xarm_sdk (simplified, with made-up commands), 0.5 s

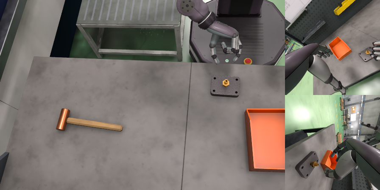R 548 -122 141, 68 15 -72, -18 98 4, 26, tips 15 12 139, 15 71 140, 7 35 79, -9 32 70, -22 32 63. L 525 72 274, 0 0 -100, -100 0 0, 114, tips 15 24 137, 21 -109 141, 4 -109 140, -13 -110 136, -28 -111 118. Camera 1043 -202 1068, -34 -21 -92, -13 98 -17
right.set_servo_cartesian([548.0, -121.9, 141.3, 177.2, 43.8, -171.8])
right.set_gripper_position(193)
right.move_thumb(15.3, 12.4, 139.3)
right.move_index(15.3, 71.3, 140.2)
right.move_middle(7.0, 35.2, 79.5)
right.move_ring(-9.1, 32.1, 69.8)
right.move_little(-22.2, 31.6, 62.7)
left.set_servo_cartesian([525.1, 71.7, 273.9, 179.9, 0.1, -90.0])
left.set_gripper_position(850)
left.move_thumb(15.1, 24.4, 137.4)
left.move_index(21.0, -109.3, 140.6)
left.move_middle(4.0, -109.3, 140.5)
left.move_ring(-12.5, -110.0, 135.9)
left.move_little(-28.1, -111.1, 118.1)

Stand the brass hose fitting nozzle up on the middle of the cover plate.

finish()
